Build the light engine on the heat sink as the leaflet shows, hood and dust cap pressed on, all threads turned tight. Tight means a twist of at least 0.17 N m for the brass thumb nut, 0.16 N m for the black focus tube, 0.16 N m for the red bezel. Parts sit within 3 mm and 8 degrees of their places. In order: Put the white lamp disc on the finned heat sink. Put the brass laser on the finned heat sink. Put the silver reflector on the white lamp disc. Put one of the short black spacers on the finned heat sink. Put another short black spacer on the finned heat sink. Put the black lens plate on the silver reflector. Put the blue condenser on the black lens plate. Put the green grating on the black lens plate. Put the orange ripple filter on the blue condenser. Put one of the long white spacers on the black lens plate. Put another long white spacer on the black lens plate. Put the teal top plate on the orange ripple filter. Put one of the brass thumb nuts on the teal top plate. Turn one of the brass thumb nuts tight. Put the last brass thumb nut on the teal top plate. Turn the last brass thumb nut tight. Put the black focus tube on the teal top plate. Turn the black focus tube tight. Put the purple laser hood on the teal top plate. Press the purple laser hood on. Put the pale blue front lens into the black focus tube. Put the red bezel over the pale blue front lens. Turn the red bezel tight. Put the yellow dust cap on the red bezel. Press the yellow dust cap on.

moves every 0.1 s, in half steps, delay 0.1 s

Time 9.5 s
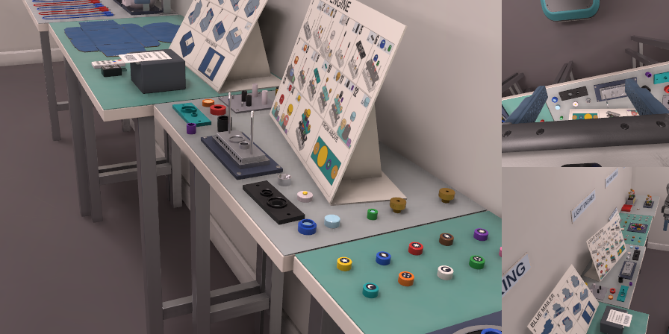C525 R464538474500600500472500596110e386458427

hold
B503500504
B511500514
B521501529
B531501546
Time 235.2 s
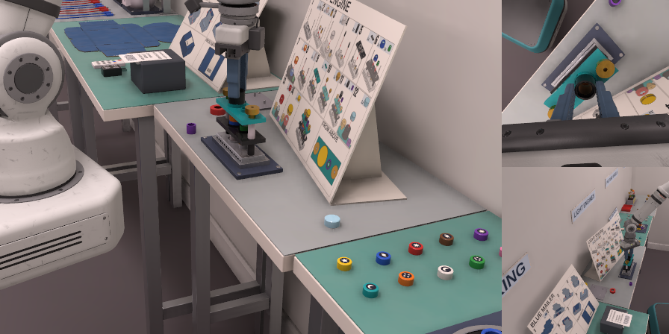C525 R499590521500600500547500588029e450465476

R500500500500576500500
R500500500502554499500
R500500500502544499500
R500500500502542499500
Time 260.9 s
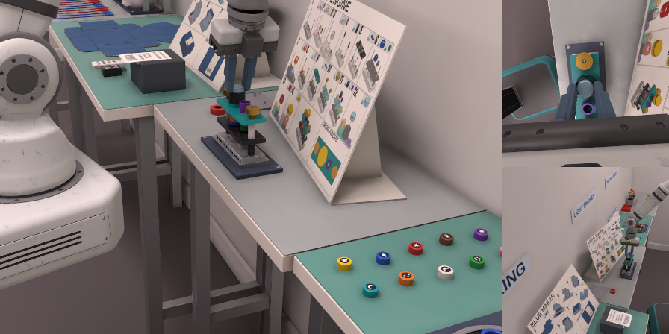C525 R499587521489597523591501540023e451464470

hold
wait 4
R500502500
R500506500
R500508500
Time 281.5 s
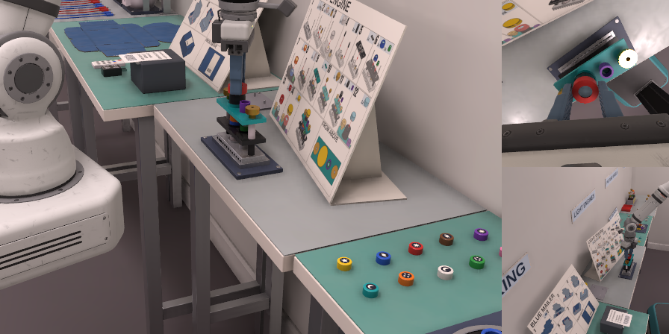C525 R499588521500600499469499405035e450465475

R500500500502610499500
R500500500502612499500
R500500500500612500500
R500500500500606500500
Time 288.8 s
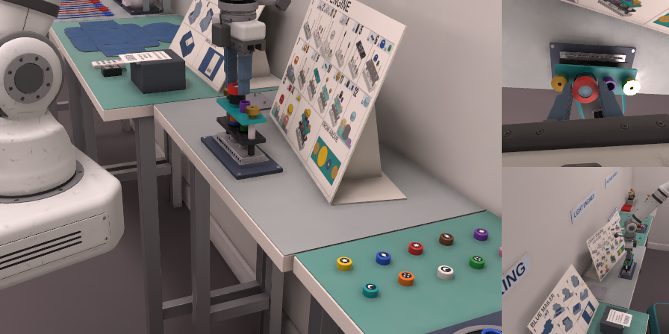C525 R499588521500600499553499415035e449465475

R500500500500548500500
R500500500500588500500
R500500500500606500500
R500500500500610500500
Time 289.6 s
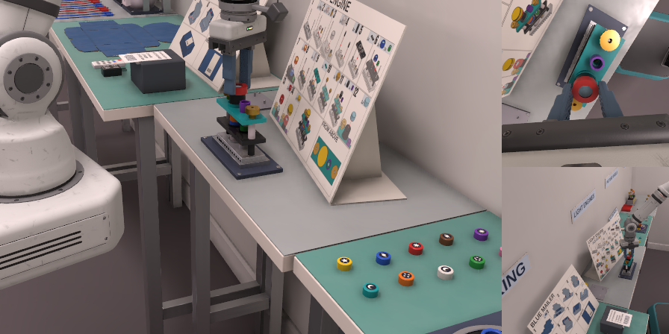C525 R499588521499600499426499432035e450465475

R500500500500610500500
R500500500500610500500
R500500500502612499500
R500500500502612499500
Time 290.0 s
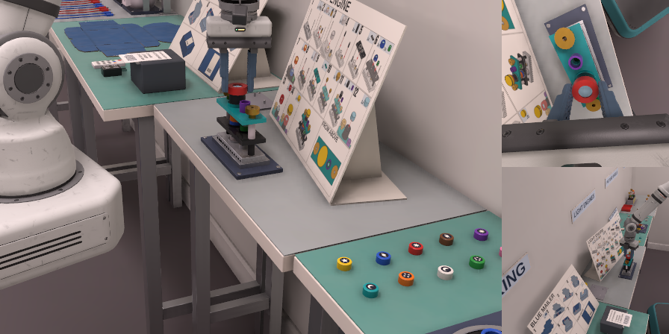C525 R499588521499600500400499509035e450465475

R500500500501612502500
R500500500501612502500
R500500500500612500500
R500500500500610500500
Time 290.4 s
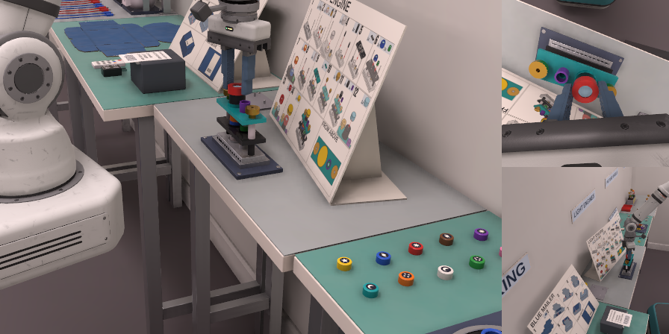C525 R499588521499600500440500580035e450465475

R500500500502610499500
R500500500502612499500
R500500500500612500500
R500500500501612502500
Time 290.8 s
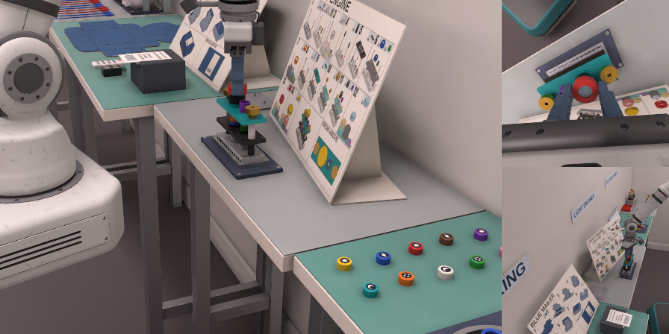C525 R499588521500600500519500598035e449465475

R500500500502612499500
R500500500502610499500
R500500500502610499500
R500500500502612499500
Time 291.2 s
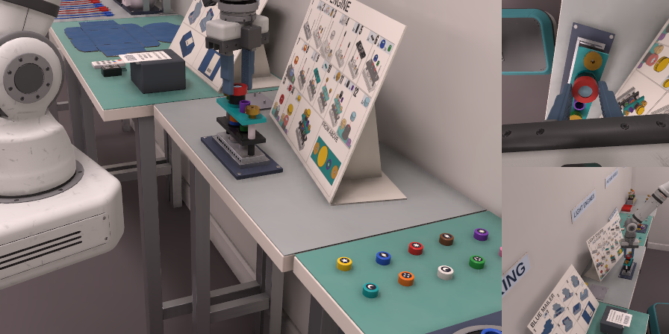C525 R499588521501600500585500552035e449465475

R500500500502612499500
R500500500502612499500
R500500500500612500500
R500500500500604500500
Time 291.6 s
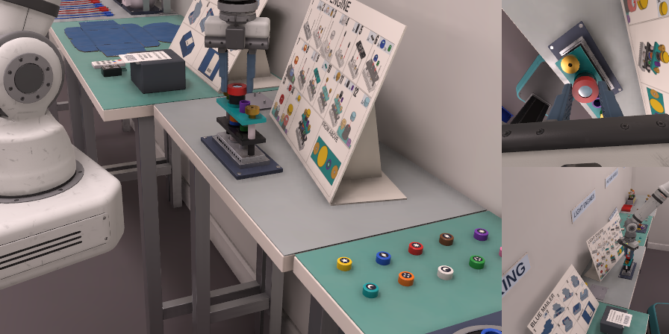C525 R499588521500600500596499471035e449465475

R500500500500564500500
R500500500502522499500
hold
R500500500500500500500
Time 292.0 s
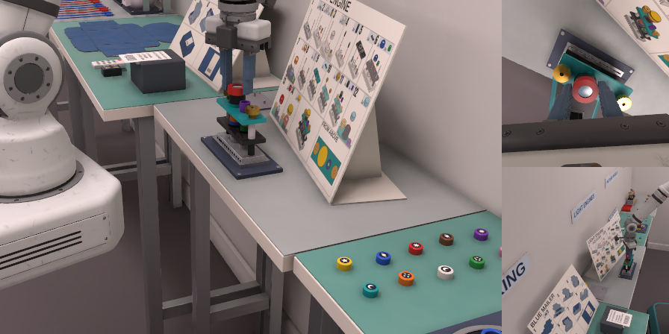C525 R499588521500600500584500445035e449465475

hold
hold
R500500500500500500510
R500500500500500500508
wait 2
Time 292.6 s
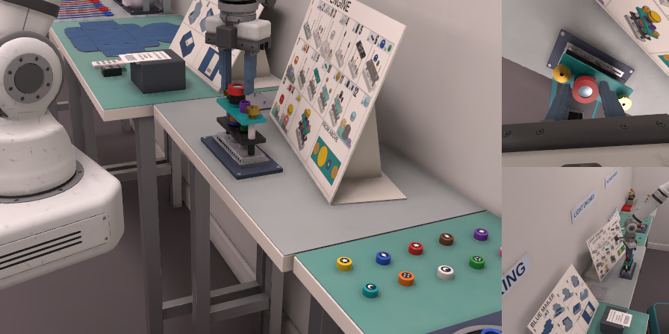C525 R499588521500600500584499445043e449465475

R500500500500494500500
R500500500500458500500
R500498500499418498500
R500498500499400498500
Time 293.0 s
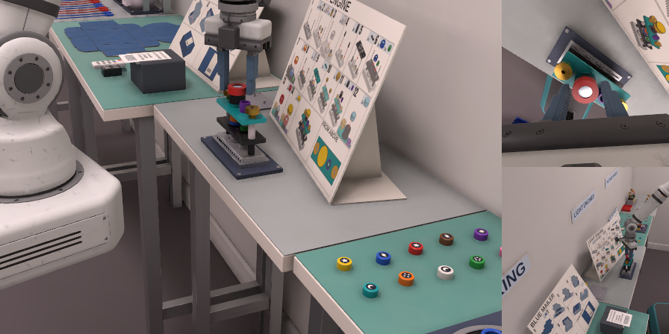C525 R499588521501600500596499474043e449465475

R500500500500396500500
R500500500500396500500
R499500498500396500500
R499500498500396500500
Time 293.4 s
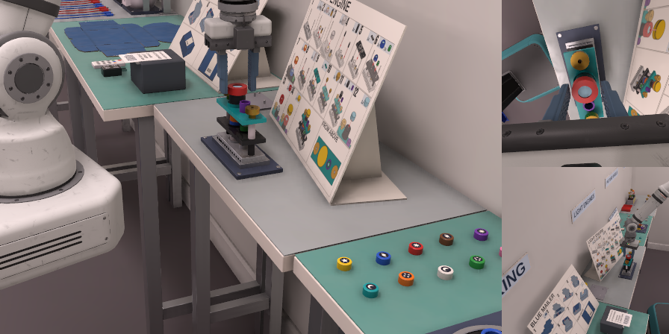C525 R499588521501600501587499549043e449465475

R500500500498396501500
R500500500498398501500
R500500500500398500500
R500498500500396500500
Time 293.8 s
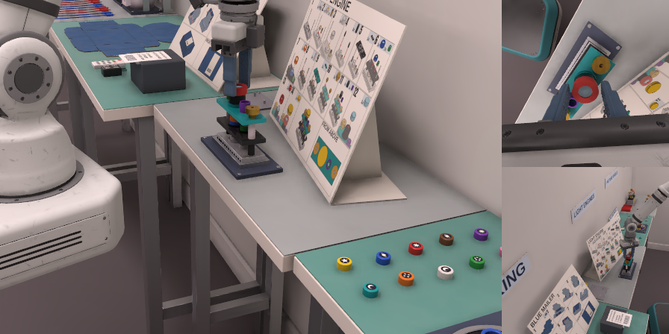C525 R499588521500600501528499596043e449465475

R500498500500396500500
R500500500500396500500
R500500500500396500500
R500500500499396498500
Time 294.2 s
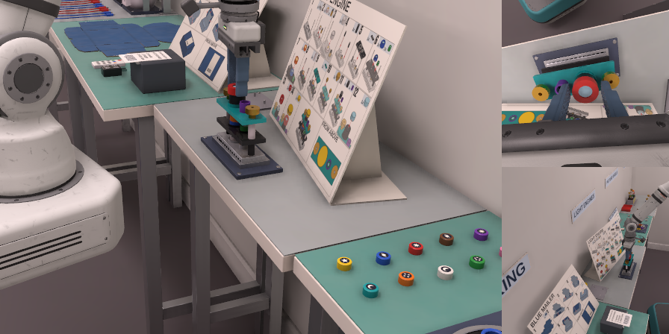C525 R499588521499600501452499588043e450465475

R500500500499396498500
R500500500500398500500
R500498500500404500500
R500498500500440500500
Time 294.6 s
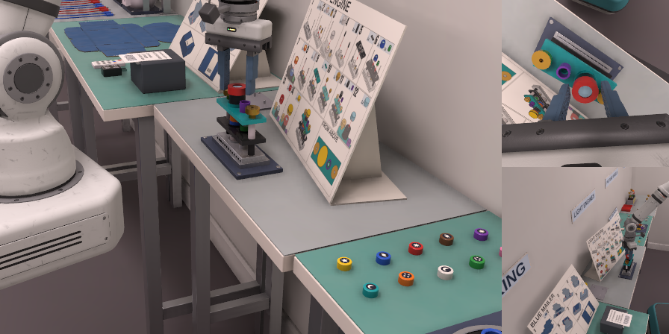C525 R499588521499600500405499531043e450465475

R500500500500478500500
R500500500
R500500500500500500483
hold
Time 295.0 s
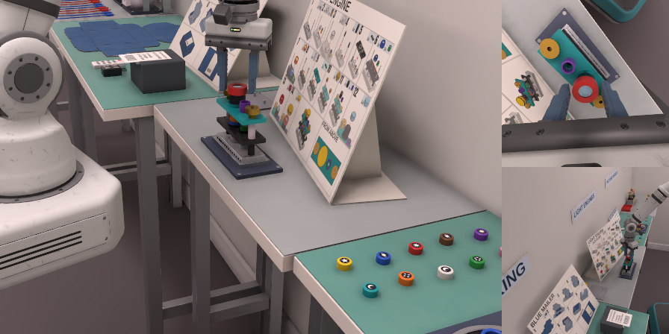C525 R499588521499600500402499522043e450465475

hold
hold
R499500498500508500500
R500500500500540500500
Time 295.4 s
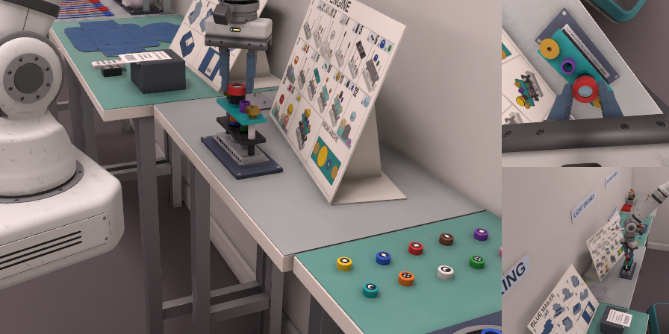C525 R499588521499600500403499524035e450465475

R500500500500574500500
R500500500500590500500
R500500500500592500500
R500500500500592500500
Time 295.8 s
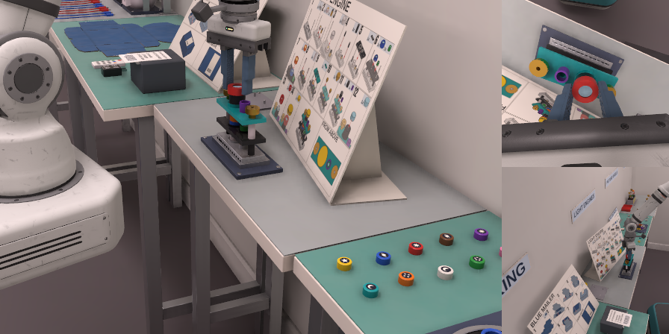C525 R499588521499600500434499575035e450465475

R500500500500592500500
R500500500500594500500
R500500500502594499500
R500500500502592499500
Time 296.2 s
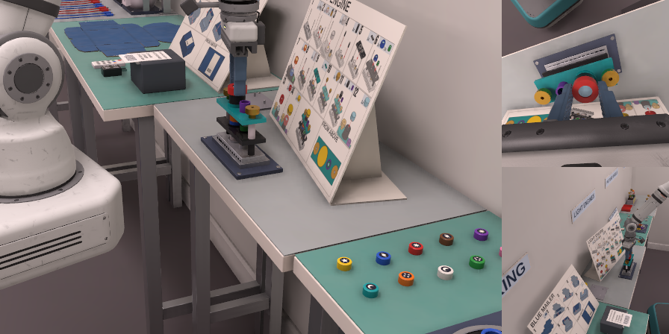C525 R499588521500600501498499600035e449465475

R500500500500592500500
R500500500501594502500
R500500500502590499500
R500500500502572499500
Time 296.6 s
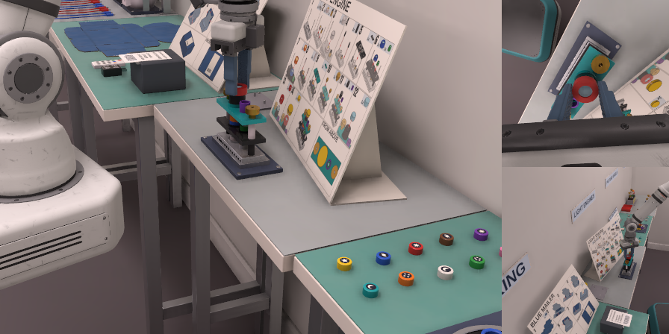C525 R499588521500600500562499578035e449465475

R500500500500552500500
R500500500500544500500
R500500500502542499500
R500500500502542499500
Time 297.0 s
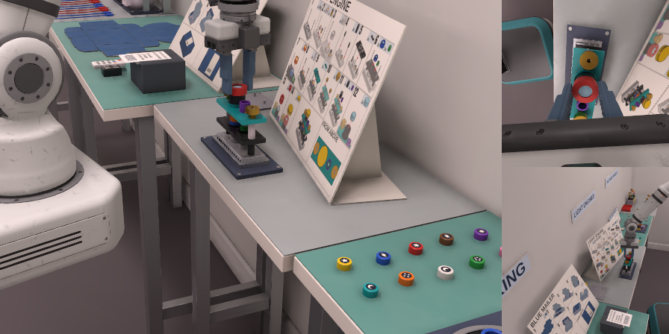C525 R499588521501600500586499551035e449465475

R500500500500542500500
R500500500500542500500
R500500500502540499500
R500500500502526499500
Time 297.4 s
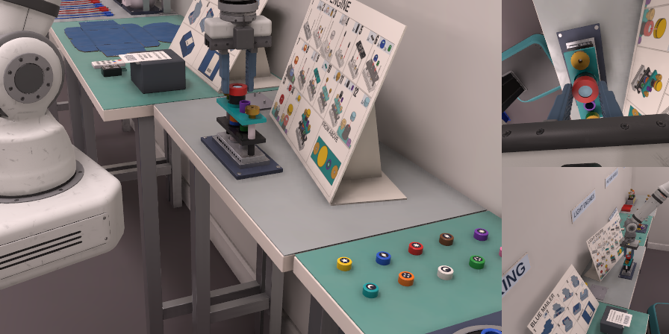C525 R499588521501600500597499523035e449465475

hold
hold
R500500500500502500510
hold
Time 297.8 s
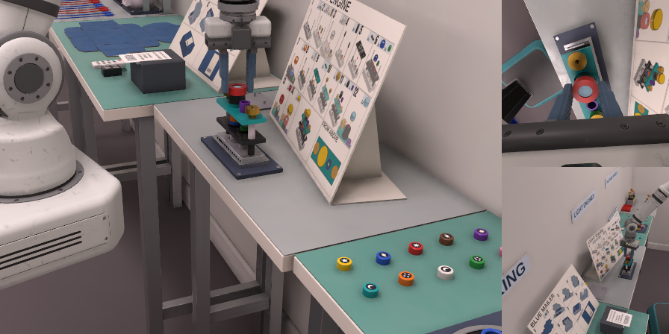C525 R499588521500600500598500520035e449465475

hold
hold
hold
hold
R501484504500498500500
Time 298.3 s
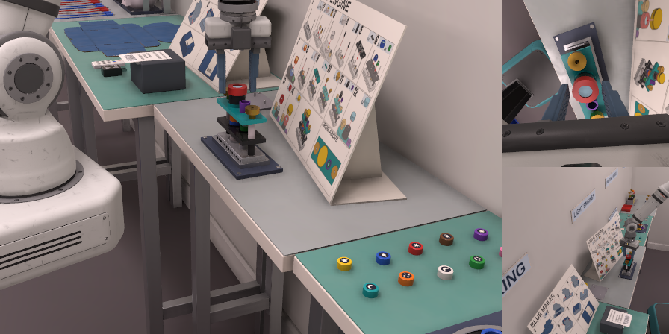C525 R499588521501600500598499519045e449465475

R503472515500494500500
R504474538499486498500
R509484564497476499508
R516500581496470501500
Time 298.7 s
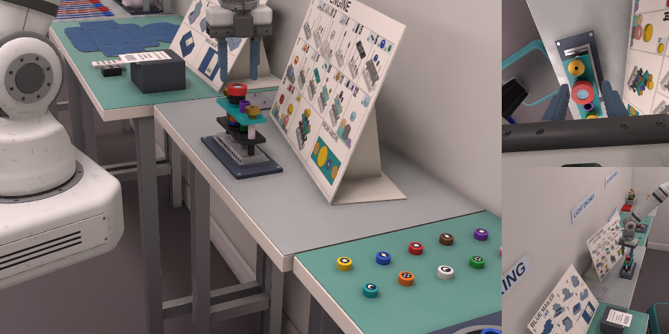C525 R500583529501600499596499529045e449466477

R521512589496466498500
R522520594496464498500
R521524592496462498500
R524526590498462497500
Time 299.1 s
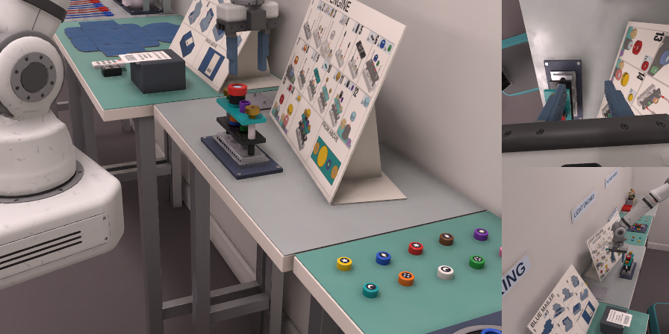C525 R505587549503600496584500554053e456474492

R525526591498464497500
R525526591498464497500
R527528590498464497500
R530530591499464498500
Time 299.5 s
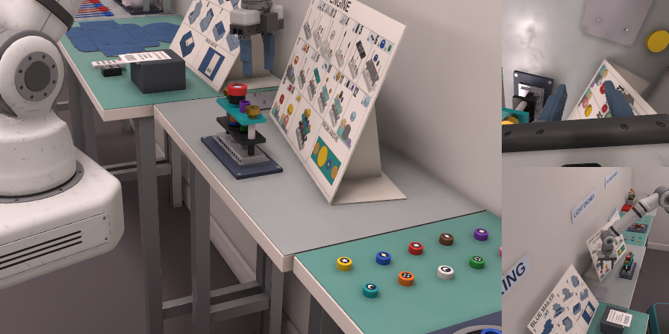C525 R511593569506600495566500575053e462485507

R536532589499464498500
R543534585502462499500
R549536576504462502500
R555542564504466507500
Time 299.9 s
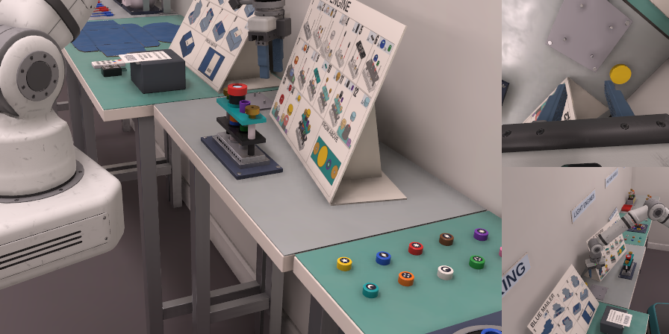C525 R520601587507600497543500590053e469501519

R559548552504468509500
R549548537504474509500
R533544521504484507500
R514528510502492503500
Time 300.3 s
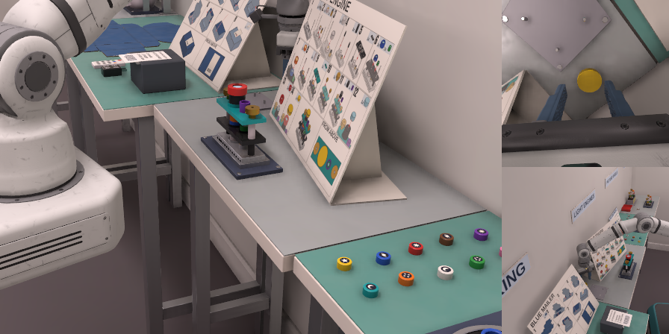C525 R530611595500600500525500597053e477520525

R505514504
hold
hold
hold
hold
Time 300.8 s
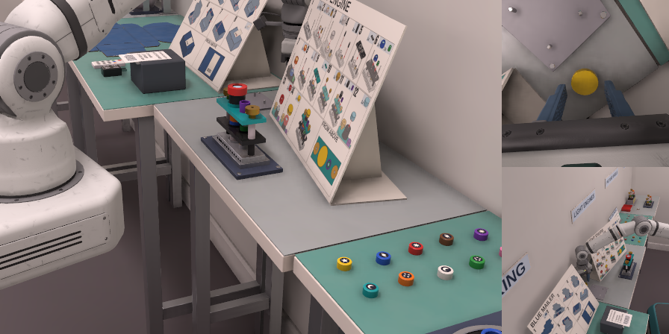C525 R531613596500600500524500597053e478522526

R499512498
R499524498
R499528498
R500522500
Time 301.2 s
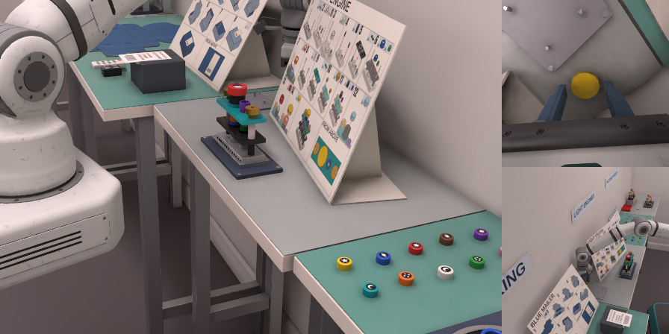C525 R531617595500600500524500597053e479523526

R500512500
hold
hold
R499498498500500500485
hold
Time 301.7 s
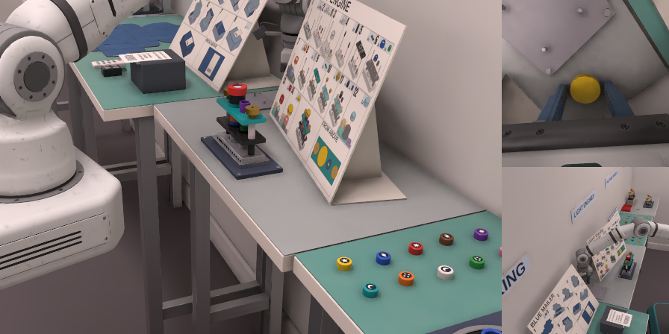C525 R531619595500600500524500597053e479524526

R500500500
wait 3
R498500501500500500494
hold
R500500500
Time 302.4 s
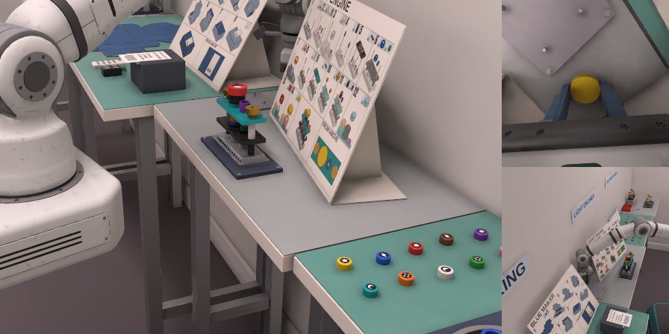C525 R531619595500600500524500597041e479524526

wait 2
R495484496502502499500
R486464493501506497500
R466448482498514494500
R450444469496520493500
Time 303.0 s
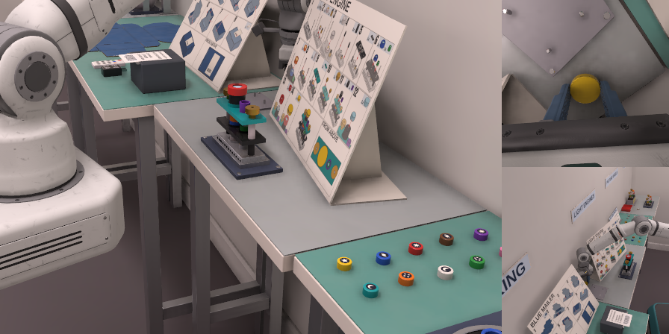C525 R529614594501600500527499596041e475516524

R440442454496526493500
R440446439497528495500
R446450428499530498500
R457456418500530500500
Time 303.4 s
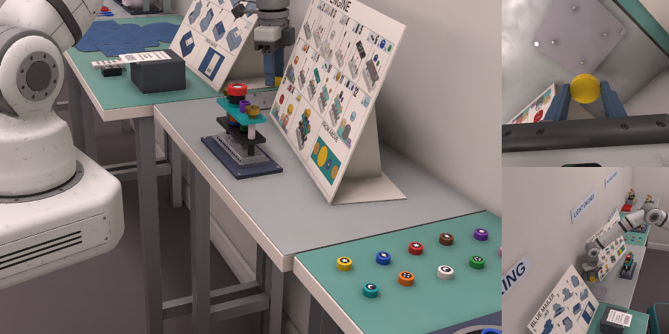C525 R516602584506600497545500589041e466496516

R469460410499530503500
R474462407501528504500
R476462407501528504500
R478462406499530503500
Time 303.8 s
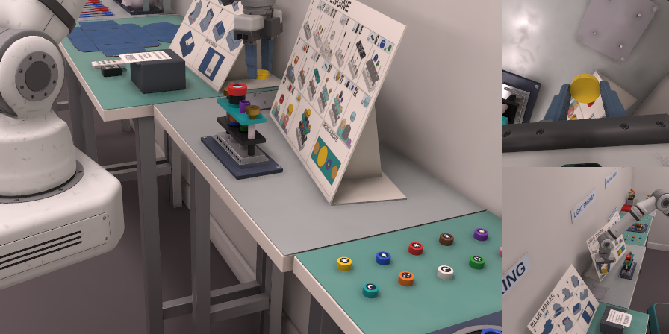C525 R509593565504600497564499577041e460481501

R481464407501528502500
R481466407501528502500
R480468405502528503500
R481470407502528503500
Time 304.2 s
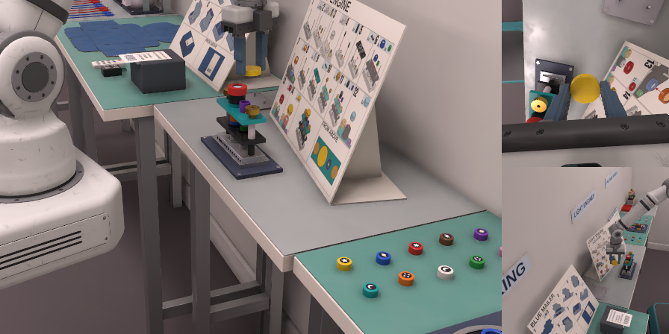C525 R504586544502600498579499561041e453470486

R482474409501528502500
R482482416499526503500
R485498435499520503500
R493512457501514502500
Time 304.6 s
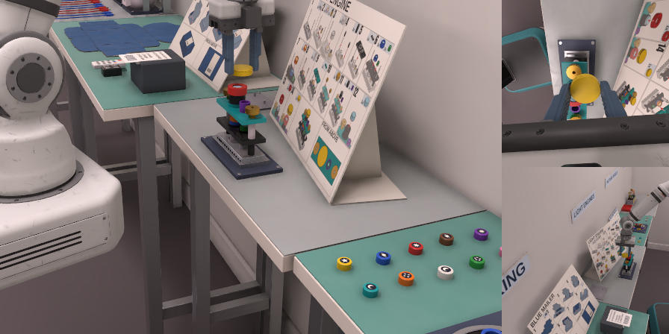C525 R500581525500600500590500544041e447464474

R497516478
R498510494
R500506500
hold
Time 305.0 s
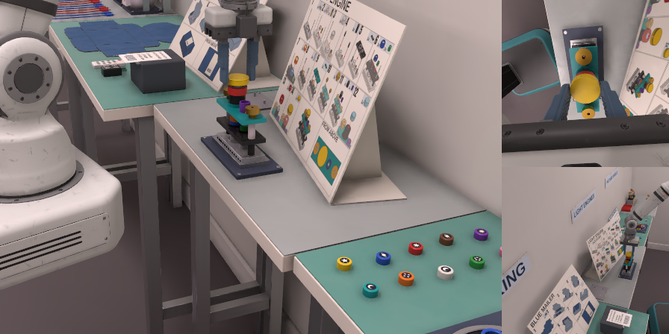C525 R499584521500600500592500540041e447464473

hold
hold
hold
R500500500503500501500
R501502497506500501500
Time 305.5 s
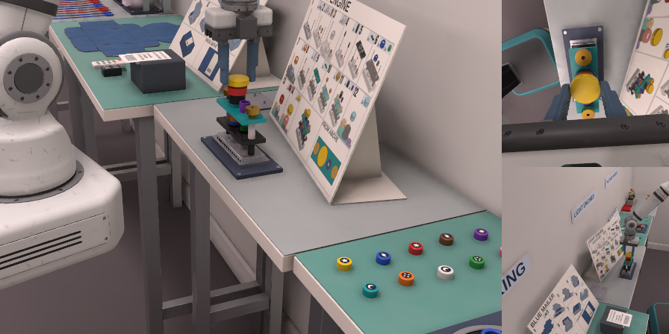C525 R499584521499600501591500540041e447464473

R501504497504500502500
R500504500
R501508502
R500510500
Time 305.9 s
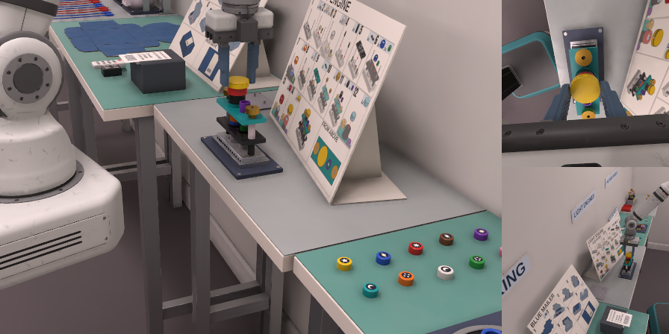C525 R499585521498600503591500540041e448464473

R500510500
R500508500
R500508500
hold
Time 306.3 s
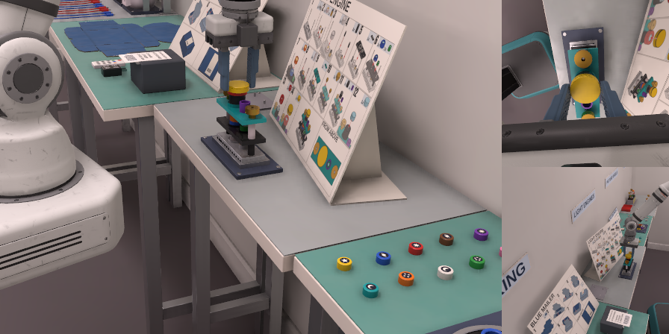C525 R499587521499600503591500540041e449465474

R500500500
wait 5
R499500498500500500510
R499500498500500500507
hold
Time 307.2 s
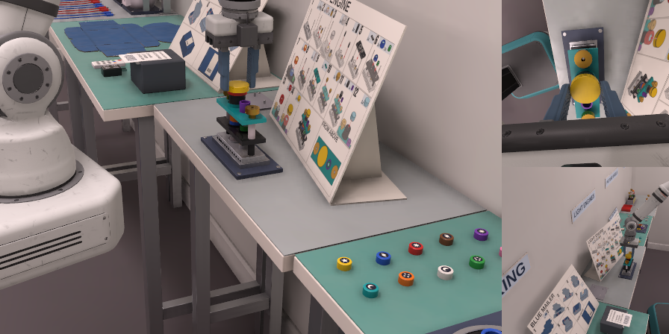C525 R499587521498600503591500540041e449464473

hold
R500498500
R500492500499500498500
R501486502498500497500
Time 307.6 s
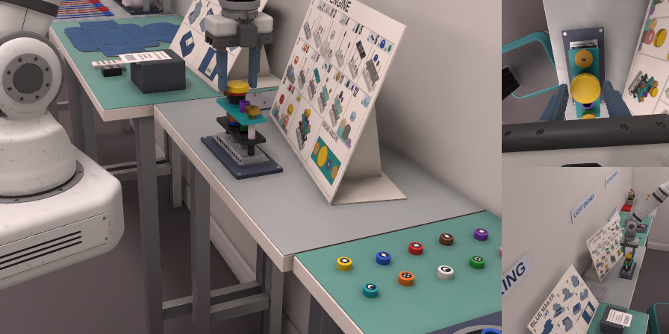C525 R499587521499600502591500540048e448464473

R500484500496500498500
R500486500
hold
hold
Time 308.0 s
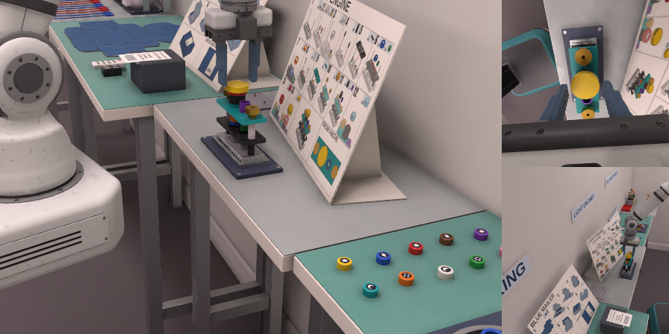C525 R499584521500600501591500540048e447464472

R500500500500500500474
hold
hold
hold
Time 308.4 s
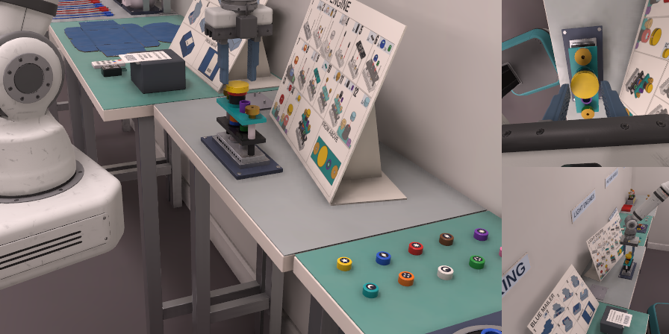C525 R499584521500600500591500541034e447464473

hold
hold
hold
R498502501
R498506501
